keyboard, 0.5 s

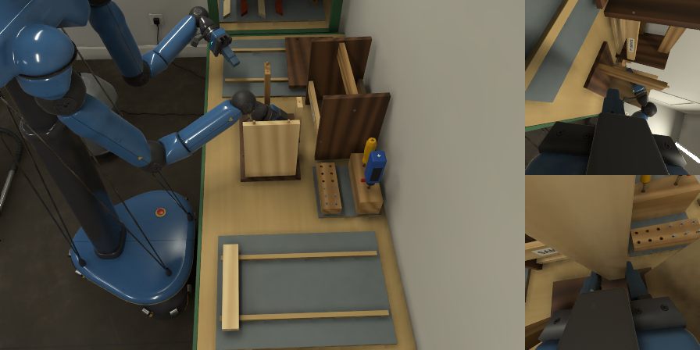R 104 1162 1019, 71 71 4, 5 0 -100, 45. L -98 1134 1344, 61 35 -72, 22 -94 -26, 0. Base. Camera 1278, 0 80 59, 100 0 0

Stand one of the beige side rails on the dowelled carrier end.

R> z13
